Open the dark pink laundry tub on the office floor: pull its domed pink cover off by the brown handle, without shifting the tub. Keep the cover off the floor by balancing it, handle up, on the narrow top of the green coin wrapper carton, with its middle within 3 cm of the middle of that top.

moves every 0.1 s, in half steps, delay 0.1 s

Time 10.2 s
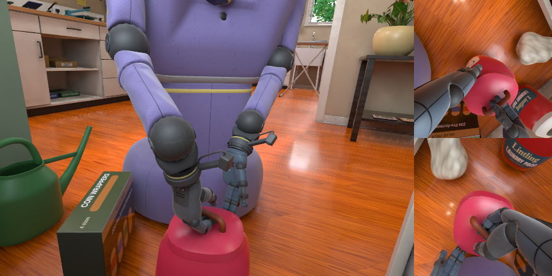C518 R509573364548551571472586457016t517527606i526559608m507559608e458493400 L515569374445518418490402485026t551412563i526370585m507370585e562498464

R501488503509500495500i500487495m500487495
R501488503510500494500i500486494m500486494 Li500500499
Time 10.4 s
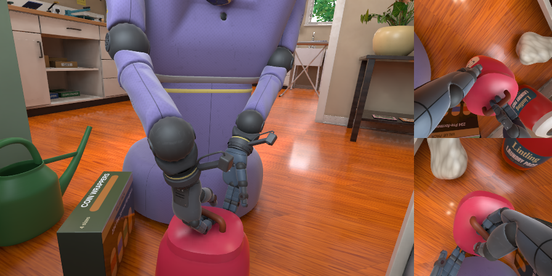C518 R509573364548550572473587459017t517527606i526559609m507559609e459493400 L515569374445518418490402485026t551412563i526370585m507370585e562498464

R503488504511500492500i500485493m500485493
R498492504510500494500i500492496m500492496
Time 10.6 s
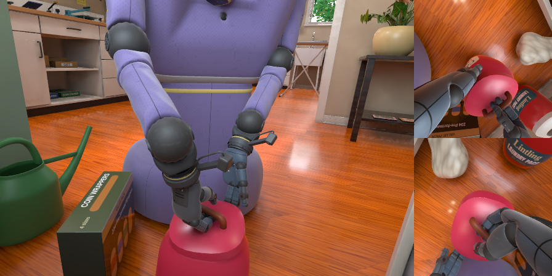C518 R509572364550546574475589462008t517527605i526550605m507550605e459492398 L515569374445518418490402485026t551412563i526370585m507370585e562498464

R499492506509500495500i500495497m500495497
Ri500496498m500496498
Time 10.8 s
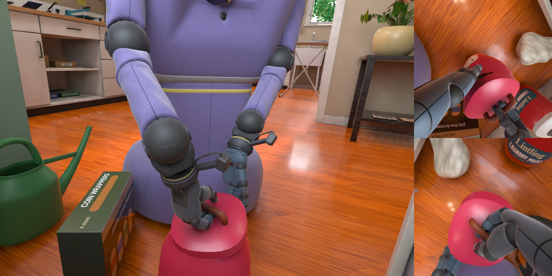C518 R509571364551543575476590464007t517527605i526549605m507549605e459492397 L515569374445518418490402485026t551412563i526370584m507370584e562498464

Ri500497499m500497499
Ri500498499m500498499
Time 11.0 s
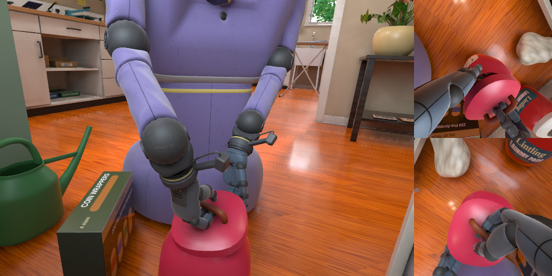C518 R509570364551542575477591465006t517527605i526549604m507549604e459492397 L515569374445518418490402485026t551412563i526370584m507370584e562498464

Ri500499499m500499499
Ri500499500m500499500
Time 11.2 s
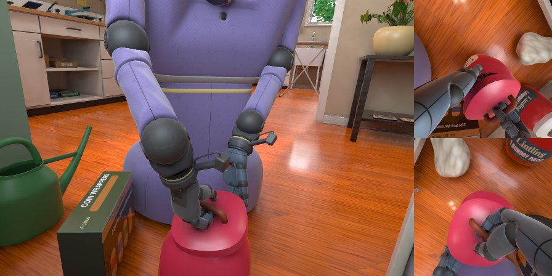C518 R509571364551542575477591465007t517527605i526549605m507549605e459492397 L515569374445518418490402485026t551412563i526370584m507370584e562498464

Ri500499500m500499500
Ri500499500m500499500
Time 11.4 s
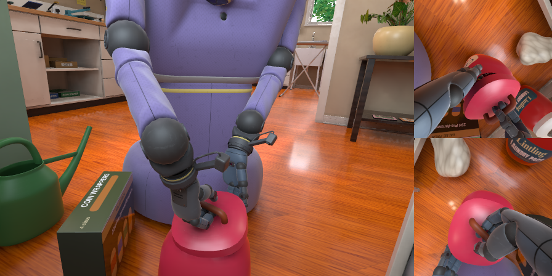C518 R509570364551542575477591465008t517527605i526551605m507551605e459492397 L515569374445518418490402485026t551412563i526370584m507370584e562498464

Ri500499500m500499500
Ri500500499m500500499 Li500501500
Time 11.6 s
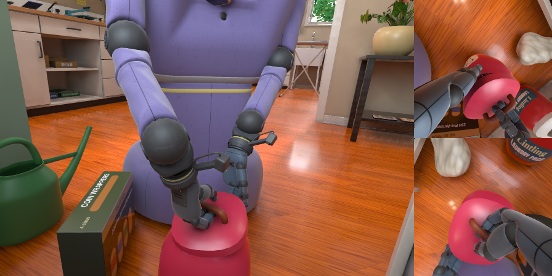C518 R509571364551542575477591465009t517527605i526551606m507551606e459492397 L515569374445518418490402485026t551412563i526370584m507370584e562498464

R497494505501498498500i500500499 L501492503
R494480508500496500500i500500499m500500499 L507482512
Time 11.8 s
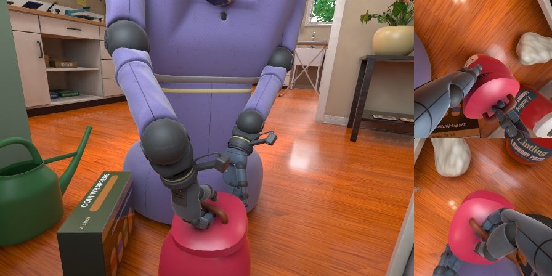C518 R509571364551541575477591465009t517527605i526552606m507552606e459492397 L515569374445518418490402485026t551412563i526370584m507370584e562498464

R483464512496492503500 L516466526i500501501e508502548
R459454520492488503500i500500501m500500501e438516532 L526448539e505498573
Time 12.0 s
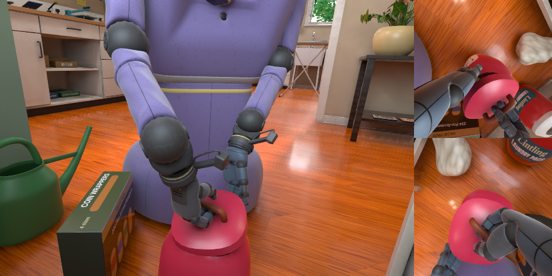C518 R508568365549542576478591464009t517527605i526552605m507552605e456494401 L517567376445518418490402486026t551412563i526371584m507371584e563498470

R436456531492486503500i500501501m500501501e409510532 L530434543
R422464542492484503500e407504537 L532426544i500499500
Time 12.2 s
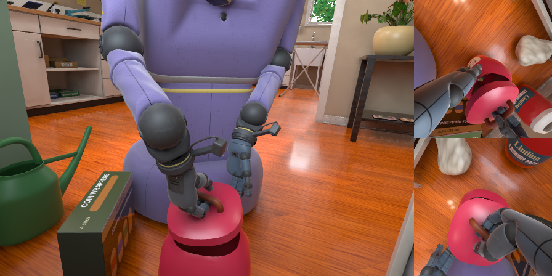C518 R504565367546544577478590461010t517527605i526552606m507552606e451495403 L519563380445517418490402486025t551412563i526371585m507371585e563498474

R416474546492482503500 L527432540
R413484547490480502500i500501500 L519446529
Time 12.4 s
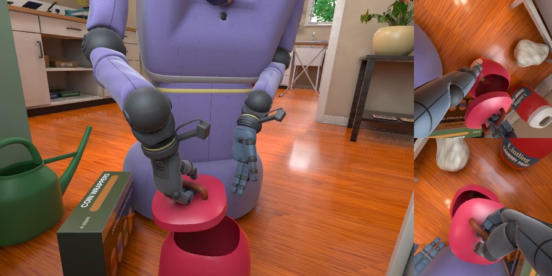C518 R493560372539549578480587456010t517527605i526553606m507553606e436495410 L523553386445517418490402486026t551412563i526370585m507370585e567496486

R411490546489480504500m500501500 L512464517
R412496544489482504500 L505482507
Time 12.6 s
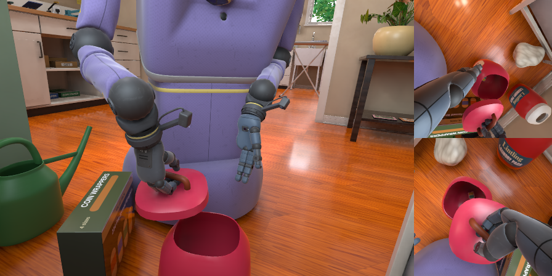C518 R483559378533552579483585451011t517527605i526553606m507553606e427494415 L525548388445517418490402486026t551412563i526370584m507370584e568495489

R409500545489482504500
R411504546490482502500
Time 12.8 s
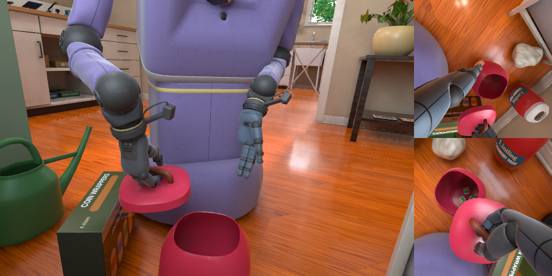C518 R473559382527556578485583446011t517527605i526554606m507554606e419492421 L525547389445517418490401486026t551412563i526370584m507370584e568495490

R411510546491482505500
R412516544491482505500
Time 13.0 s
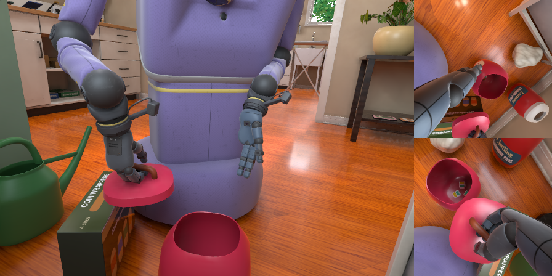C518 R463560387521559578488580442012t517527605i526554606m507554606e411488425 L525547389445517418490401486026t551412563i526370584m507370584e568495490

R416520541489482504500
R423526540490484502500m500499500
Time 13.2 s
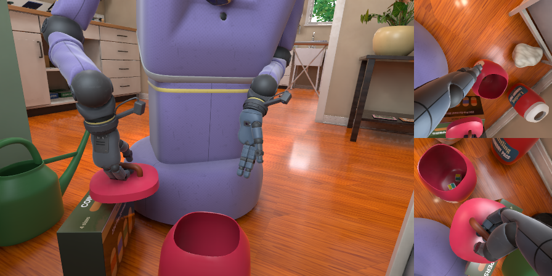C518 R453563392514563577490578438012t517527605i526554606m507554606e405484429 L525547389445517418490401486026t551412563i526370584m507370584e568495490

R438530532492486503500i500499500
R461530521494488504500
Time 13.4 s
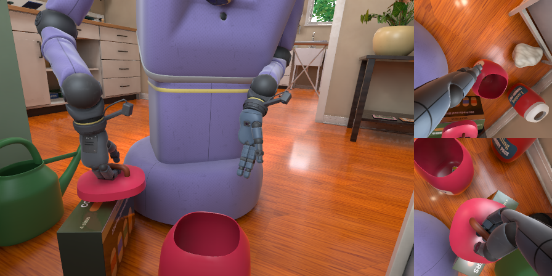C518 R446565395510565575493576435012t517527605i526554606m507554606e403482431 L525547389445517418490401486026t551412563i526370584m507370584e568495490

R479526512495492502500
hold
